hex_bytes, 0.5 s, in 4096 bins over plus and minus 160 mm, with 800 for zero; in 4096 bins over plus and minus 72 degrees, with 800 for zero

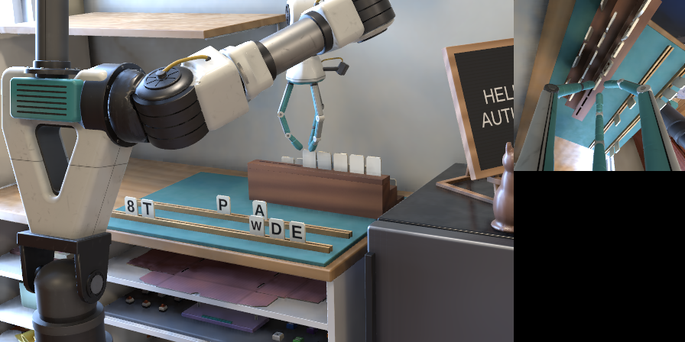R 92 459 1864, 0 100 4, -54 3 -84, 21, tips 0 -17 199, 15 8 200, -14 8 200. Base. Camera 615, -1 27 96, 100 5 0

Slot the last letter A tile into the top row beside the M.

702C989A07E28137E6E1F800800800800800800800800800800800800
